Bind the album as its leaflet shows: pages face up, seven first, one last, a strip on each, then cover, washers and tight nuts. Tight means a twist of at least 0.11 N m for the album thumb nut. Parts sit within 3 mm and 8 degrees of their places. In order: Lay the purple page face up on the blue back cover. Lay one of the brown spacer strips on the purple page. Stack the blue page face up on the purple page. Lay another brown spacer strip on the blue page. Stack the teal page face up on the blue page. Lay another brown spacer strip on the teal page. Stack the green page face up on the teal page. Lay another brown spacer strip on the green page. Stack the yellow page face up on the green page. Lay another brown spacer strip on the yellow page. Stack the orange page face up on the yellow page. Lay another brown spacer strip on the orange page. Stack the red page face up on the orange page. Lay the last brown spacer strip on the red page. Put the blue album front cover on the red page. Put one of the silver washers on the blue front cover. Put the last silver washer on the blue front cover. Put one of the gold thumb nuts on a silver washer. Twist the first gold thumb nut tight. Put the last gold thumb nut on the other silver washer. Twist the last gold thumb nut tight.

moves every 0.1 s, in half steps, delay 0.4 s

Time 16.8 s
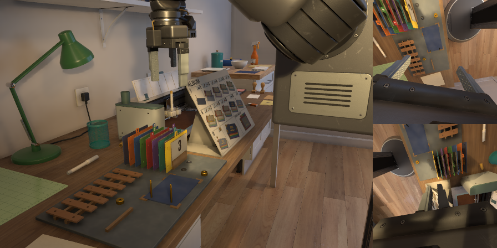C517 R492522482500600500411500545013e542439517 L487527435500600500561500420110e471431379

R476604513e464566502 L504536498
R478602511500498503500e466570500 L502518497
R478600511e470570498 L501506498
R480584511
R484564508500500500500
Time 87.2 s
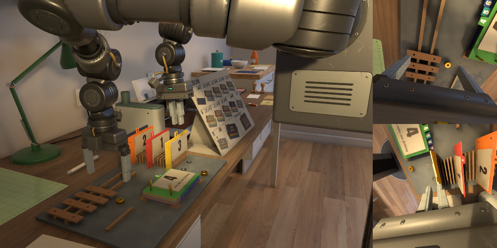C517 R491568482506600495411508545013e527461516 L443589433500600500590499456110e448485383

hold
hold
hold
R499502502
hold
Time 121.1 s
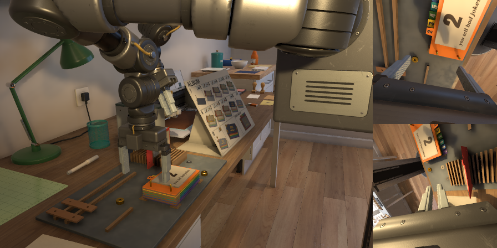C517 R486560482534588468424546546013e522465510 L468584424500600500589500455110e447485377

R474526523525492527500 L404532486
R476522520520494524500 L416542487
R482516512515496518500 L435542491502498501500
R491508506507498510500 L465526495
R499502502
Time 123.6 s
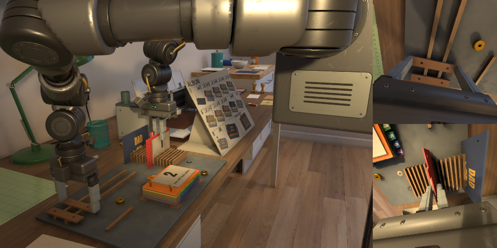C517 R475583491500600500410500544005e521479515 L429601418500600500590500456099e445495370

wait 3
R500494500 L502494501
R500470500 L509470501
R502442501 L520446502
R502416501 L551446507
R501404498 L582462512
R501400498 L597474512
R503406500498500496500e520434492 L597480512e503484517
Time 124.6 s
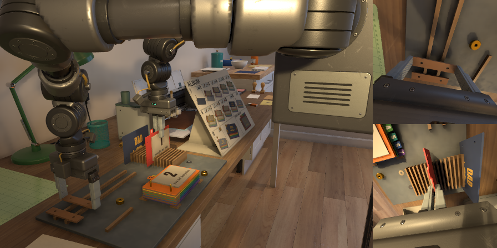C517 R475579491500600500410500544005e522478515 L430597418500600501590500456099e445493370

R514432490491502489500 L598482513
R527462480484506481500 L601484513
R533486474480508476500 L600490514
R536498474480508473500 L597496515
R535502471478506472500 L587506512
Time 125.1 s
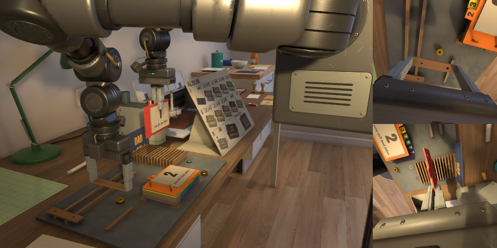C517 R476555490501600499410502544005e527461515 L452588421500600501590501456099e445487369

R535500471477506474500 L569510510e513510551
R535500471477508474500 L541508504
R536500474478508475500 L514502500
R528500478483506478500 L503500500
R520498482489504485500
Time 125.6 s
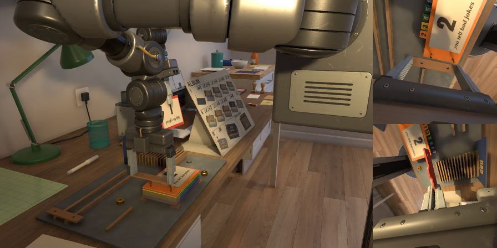C517 R486552483525594478418533547005e526463516 L478587425500600500590500456099e448487382

R510498490494502491500
R505500496
hold
hold
hold
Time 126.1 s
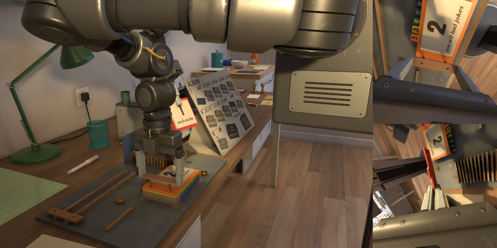C517 R492552478538586465427551545005e525467516 L480587425500600500590500456099e448488383

L500504500
L500508500
L500510500
L500510500
L500510500
L500508500
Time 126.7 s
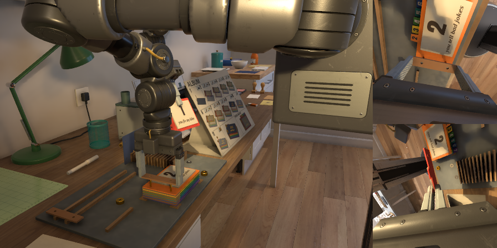C517 R492552477539585465427552545005e525468516 L480588425500600500590500456099e448488383

L500508500
L500510500
L500510500
L500510500
L500510500
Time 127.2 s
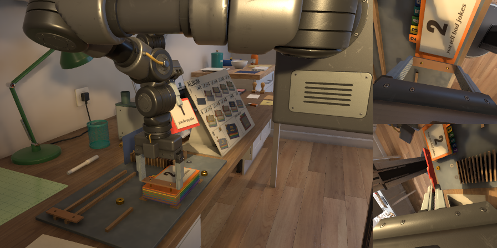C517 R492552477539585465427552545005e525468516 L480590425500600500590500456099e448490383

L500508500
hold
L501502498
hold
hold
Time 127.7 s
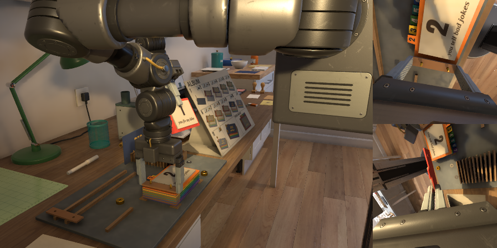C517 R492552477539585465427552545005e525468516 L480593425500600500590500456099e448493384

hold
L502500501500500500514
hold
hold
hold
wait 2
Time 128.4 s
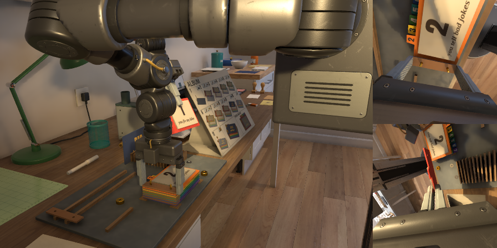C517 R492552477539585465427552545005e525468516 L480594425500600500590500456099e448493384

R501498498498500499500 L500494500
R504498488491504491500 L500464500500502500500
R508498479485506482500 L498430499500504500500
R509496470480506476500 L498406499500512500500e504418488
R511494464476508471500 L498394496500522500500e509404484
R509494463476508471500 L501388496500526500500
R511494464476508471500 L501386496498528499500
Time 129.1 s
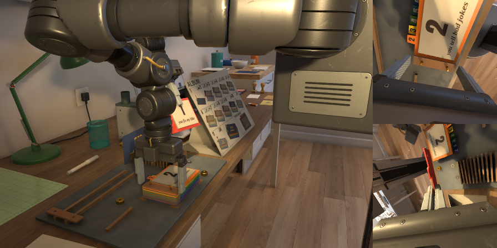C517 R492552476540583462429555545005e524469516 L480591425500600500590500455110e448491384

R511494464475510470500 L500388497498528499500
R508492464475510470500 L501392498499528502500
R507492466475508470500e491536489 L516406516500528500500
R507492466476508471500e497540505 L529430535498526499500
R509492467476510471500e504546515 L539466549498520499500
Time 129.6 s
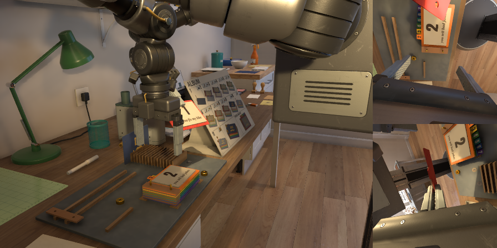C517 R495550468556562444449578535005e518476507 L480563424500600501580500440110e450467378

R508492469475510470500e505554523 L540494550500514500500
R505492469475510470500e509560526 L524506532
R503492468475510473500e512564525 L507504510500502500500
R504492471480508476500e511556522
R502494480485506482500e513544516
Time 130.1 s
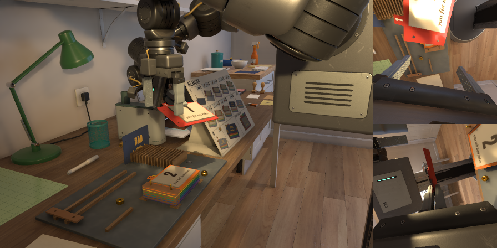C517 R497548458563531429475595519005e516486505 L485542430500600500564500423110e457452380

R501496491493504490500e506524512
R501500498
hold
hold
hold
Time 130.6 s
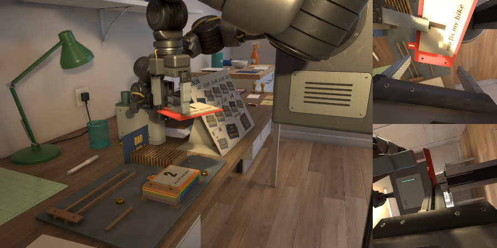C517 R498546451562502421499600502005e518501511 L488543434500600500561500421110e458452385

hold
L500518500
L500532500501502498500
L500526500
L499510502
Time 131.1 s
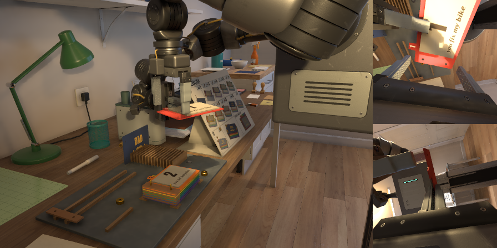C517 R498546450561500421500600500005e519502512 L488543434500600500561500421110e458452385

hold
hold
L503500500500500500478
L500500500
hold
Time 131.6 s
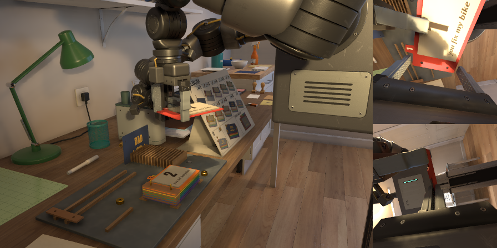C517 R498546451561500421500600500005e519502512 L488548434501600501561500420110e457456386

hold
hold
hold
hold
hold
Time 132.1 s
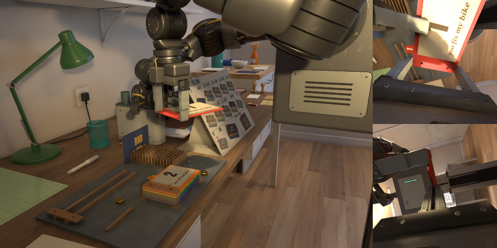C517 R498546451561500421500600500005e519502512 L488548434501600501560500420099e457456386

R500500500500500500520
hold
hold
hold
hold
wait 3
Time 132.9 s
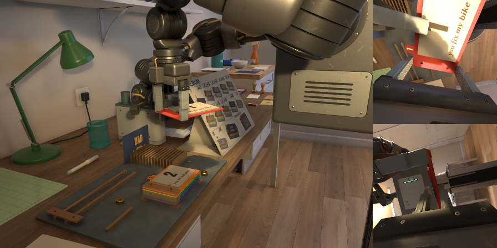C517 R498546451561500421500600500025e519502511 L488548434501600501561500420099e457456386

R498500503 L503500495
R481500523 L519500477e501490491
R468500546500498503500 L529504459500498500500
R473500549509496511500 L519528459500488500500
R486504544518494520500 L499556470500476500500
R495506538522492525500 L481574482498468499500
R501508533520492527500 L473576490498468499500
R502508531522492528500 L470578494499468502500
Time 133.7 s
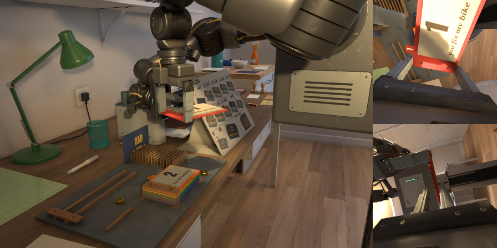C517 R494547456561501421499600501025e518501509 L491548430500600501561501421099e457454385

R504508530522492528500 L469578495500468503500e482562497
R504506530523492526500 L471582496502470501500e487566498
R502506531523492526500 L472584498500474500500
R501506533524492529500 L479574502500484500500
R501506530522492528500 L484560506502492501500
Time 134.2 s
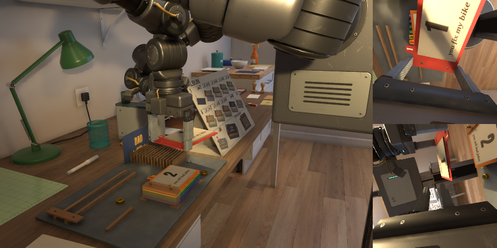C517 R493548465563528428477596517025e518488510 L487566425501600500580499439099e451470384

R502504526518492523500 L492534504
R501502520514494515500
R500500510509498509500
R500500503
hold
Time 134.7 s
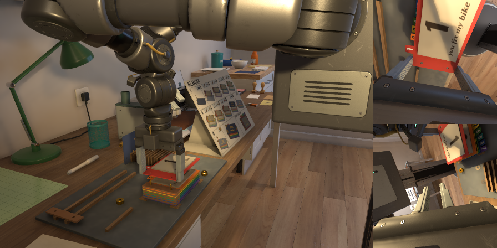C517 R493550473557557440453582533025e521473512 L480586425500600500590500456099e448487384

hold
hold
hold
R501500498
R501500498
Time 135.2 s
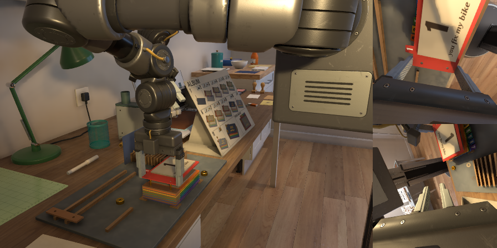C517 R493550476554565446446576537025e522469512 L480588425500600500590500456099e448488384

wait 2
L500502500
L500506500
L500510500500502500500
L500512500
L500512500500500500500
L500510500
L502510501
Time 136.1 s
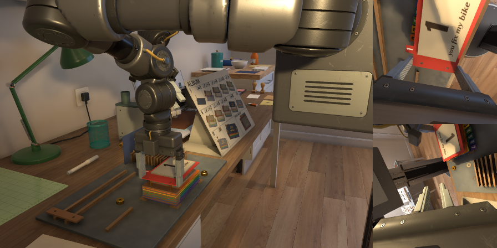C517 R493550476554565446446576537025e522469512 L480589425500600500590500456099e448489384

L502512501
L500508500
L500504500
hold
hold
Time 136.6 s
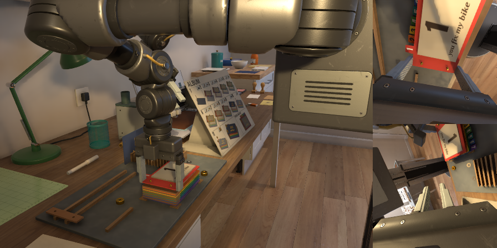C517 R493550476554565446446576537025e522469512 L480592425500600500590500455099e448491384

hold
L500498500500500500514
hold
hold
hold
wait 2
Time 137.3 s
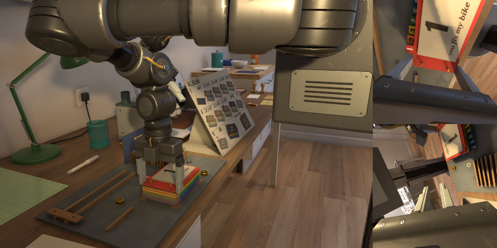C517 R493550476554565446446576537025e522469512 L480593425500600500590500455099e448492384

R491504506504498505488
R474514516511496512500
R460522526517494522500 L498484499
R450528533520492527500 L492456497
R445530537524492529500 L471450492
R445532537525492530500 L439468482e490462449
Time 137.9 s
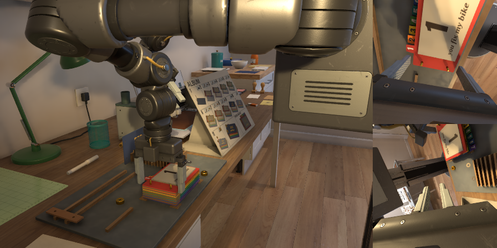C517 R492551477553567448444574538025e522468510 L480593425500600500590500455110e448492384

R442530537525492530500 L413490470
R440530536525490530500 L404498469
R440530536525492530500 L404502469
R442530537525492530500 L406502470
R442528540525492530500e493522493 L405502472
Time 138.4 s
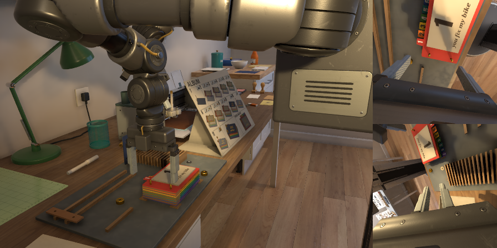C517 R480558485539585464428552545017e519467504 L474585423500600500589500455110e447485378

R442526537525492530500e492530497 L405506472
R447524534522492528500e493528500 L406516470
R459518527518494520500e496522502 L410530471
R473514518512496514500 L421538473
L436538479
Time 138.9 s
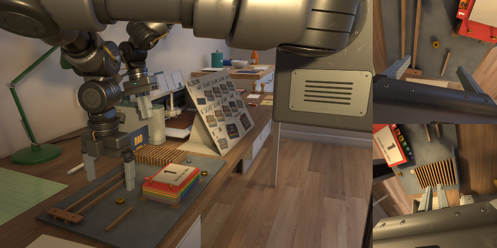C517 R464566495516598486414521547013e517470500 L448585415500600500589500455110e445484363

L459528488
L483514496
R502500501
hold
hold
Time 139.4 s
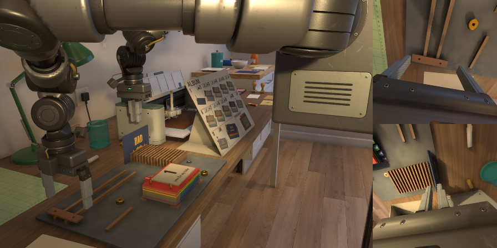C517 R454570501500600500410500544013e516476499 L426592408501600500589500455110e445489360

L500498500500498500500
R500502500 L500502500
R500518500 L502516501
R500534500e494534501 L502530501
R500544500e494548505 L502530501
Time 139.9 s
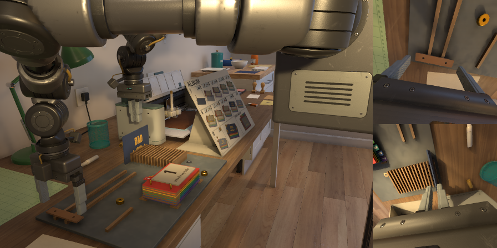C517 R455570501500600500410500544013e516476500 L424594407500600500589500455110e445491360

R500546500e494546501 L499522502
R500542500e494542501
R500534500e496538499 L501504498e498500506
R502518501e496522502
hold
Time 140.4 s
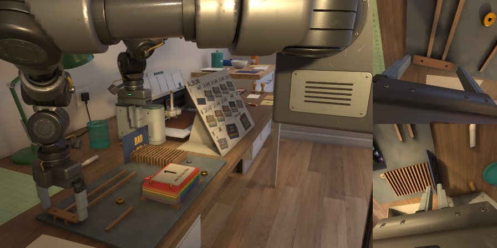C517 R454577501500600500410500544013e514484500 L424599408500600500590500456110e445494362

L502500501
R501500498500500500487 L502500501500500500478
hold
hold
hold
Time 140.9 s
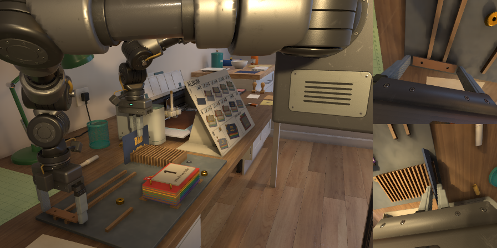C517 R454583501500600500410500544013e514489500 L424600407500600500590500456110e445494362

R500500500
hold
hold
hold
hold
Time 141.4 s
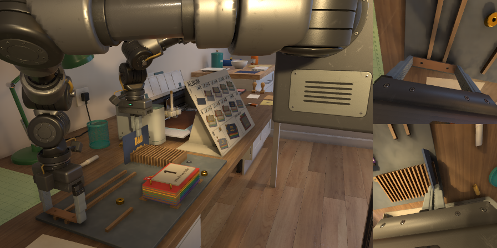C517 R454583501500600500410500544002e514489500 L424600408500600500590500456099e445494362

hold
R500494500 L501496498
R500470500e502486504 L507472500
R500440500e504470512 L518448505
R502416501e506458512 L546448515
R502404501 L574464523
R502400501 L588478528
R505404496500500497500 L592482529
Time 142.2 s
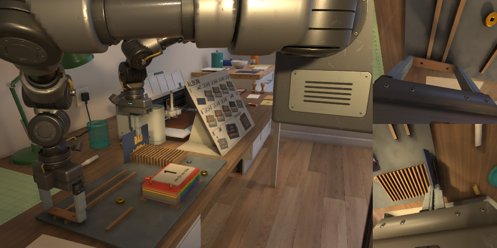C517 R454581501500600500410500544002e514488500 L425598408500600500590500456099e445493362

R531432480493502490500 L592484529
R558462463484506481500e516462516 L592484529
R576486455480508476500e515472523 L592484529
R581498454477508474500e516480529 L592486529
R583500448476508471500e517490532 L594494530
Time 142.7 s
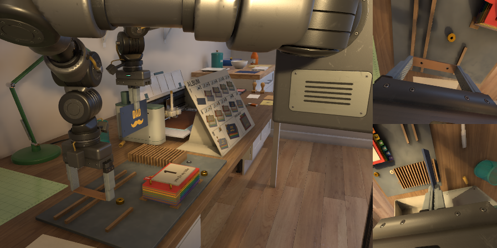C517 R455557501500600500410500544002e516474501 L443589413500600500590500456099e445487362

R583500448478508472500e516498533 L591502527
R582502450478508472500e518500537 L577508523
R579502451477508474500e517506539 L561510518
R565500460482506477500 L535508510
R548500470485504482500
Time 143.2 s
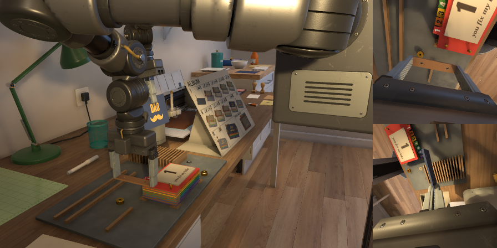C517 R473552489520596483416526547002e521467507 L467586421500600500590500456099e446486373

R527500482
hold
R501500498
hold
hold
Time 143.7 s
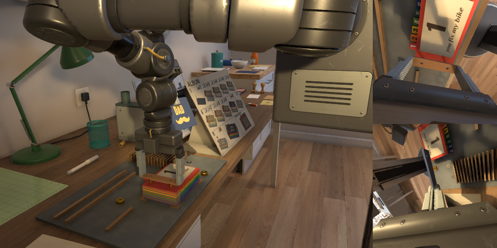C517 R491552478537586466426550546002e524469516 L480587425500600500590500456099e448488383

hold
hold
R500502500
hold
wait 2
L502502501
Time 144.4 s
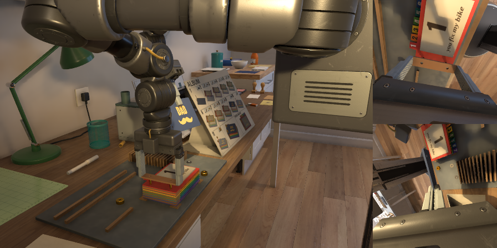C517 R492552477538585465427551545002e525469517 L480587425500600500590500456099e448488383

L502506501
L502510501
L502512501
L500512500
L500510500
L500512500
R502500501498500499500 L502512501
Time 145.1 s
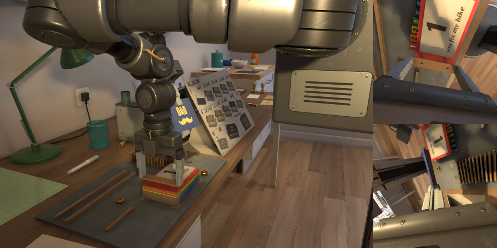C517 R492552477538585465427551545002e525469517 L480589425500600500590500456099e448490384

R502498501 L500508500
L502504501
hold
R500500500
hold
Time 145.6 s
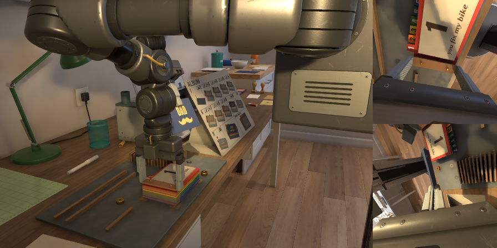C517 R492552477539585464427552545002e525469517 L480592425500600500590500456099e448492384

hold
hold
hold
L500500500500500500514
hold
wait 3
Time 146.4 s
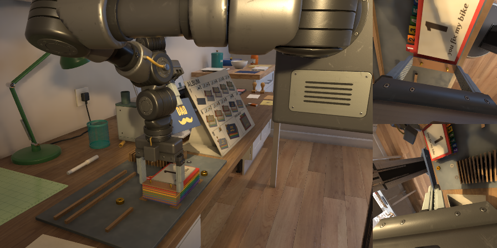C517 R492552477539585464427552545002e525469517 L480592425500600500590500456099e448492384

hold
R501500498 L500494500
R504498488494504491500 L500464500500502500500e501468498
R506496477485506482500 L500432500500506500500e502440494
R508496469478508475500e481514472 L500406497500514500500e504418488
R510494465476508471500 L499396494500522500500e508412481
R511494464476508471500 L498390496500526500500e511408474
